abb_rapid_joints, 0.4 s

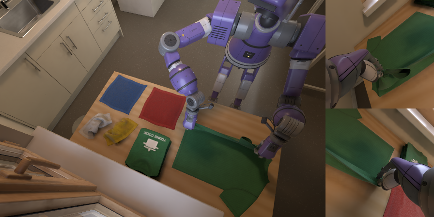R joints -61 137 63 100 70 -56 66, 514 -171 890, -30 0 -95, 95 0 -30, 0, tips 14 50 120, 23 57 126, 2 54 126, -12 48 122. L joints 61 14 -12 99 18 -111 13, 536 178 947, -27 1 -96, -96 4 27, 0, tips 16 -47 121, 22 -57 126, 4 -53 125, -12 -49 122. Torso joints 452. Base. Camera 869 -120 1816, -37 -24 -90, -40 91 -8
T_ROB_R: MoveAbsJ [-61.3,136.8,62.6,100.3,70.2,-56.4,65.6], vmax, fine, tool0;
T_ROB_R: g_MoveTo 0.0;
T_ROB_R: Set_thumb [14.3,50.3,119.9];
T_ROB_R: Set_index [22.9,57.3,126.1];
T_ROB_R: Set_middle [2.3,54.2,125.5];
T_ROB_R: Set_ring [-12.4,48.4,121.9];
T_ROB_L: MoveAbsJ [60.7,13.5,-12.5,98.9,18.5,-110.9,13.2], vmax, fine, tool0;
T_ROB_L: g_MoveTo 0.0;
T_ROB_L: Set_thumb [15.8,-47.1,121.1];
T_ROB_L: Set_index [22.4,-56.6,125.8];
T_ROB_L: Set_middle [3.9,-53.4,124.9];
T_ROB_L: Set_ring [-12.3,-49.3,121.7];
Set_torso [452.0];
Set_base [0.0,0.0,0.0];

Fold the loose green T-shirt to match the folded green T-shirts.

T_ROB_R: MoveAbsJ [-61.1,141.5,60.7,90.7,80.2,-55.3,57.2], vmax, fine, tool0;
T_ROB_R: Set_thumb [21.1,79.5,100.8];
T_ROB_R: Set_index [19.2,30.2,112.6];
T_ROB_R: Set_middle [4.8,40.8,118.1];
T_ROB_R: Set_ring [-12.4,48.3,121.9];
T_ROB_L: MoveAbsJ [68.9,12.1,-16.3,78.9,18.1,-102.6,14.1], vmax, fine, tool0;
T_ROB_L: Set_thumb [21.4,-79.7,99.9];
T_ROB_L: Set_index [19.1,-30.7,112.0];
T_ROB_L: Set_middle [4.7,-41.7,118.1];
Set_base [0.1,0.0,0.0];
